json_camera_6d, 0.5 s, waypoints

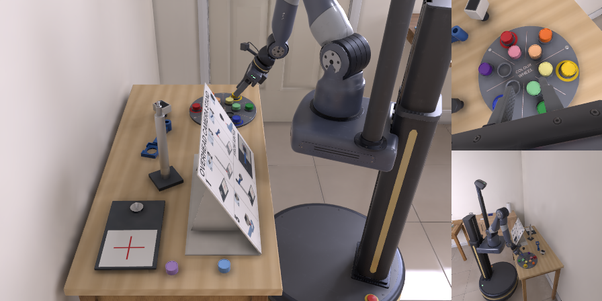R 47 -218 1639, -56 58 59, 23 -58 78, 40. Base. Camera 898, 0 -80 -60
{"arm": {"position": [0.047, -0.218, 1.639], "rotation": [-0.797, -0.573, -0.192, 0.229, -0.580, 0.782], "gripper": 0.040}, "base": [0.000, 0.000, 0.000]}

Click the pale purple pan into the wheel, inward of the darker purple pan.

{"arm": {"position": [0.046, -0.218, 1.641], "rotation": [-0.796, -0.573, -0.192, 0.229, -0.579, 0.782], "gripper": 0.040}, "base": [-0.016, 0.015, 0.001]}
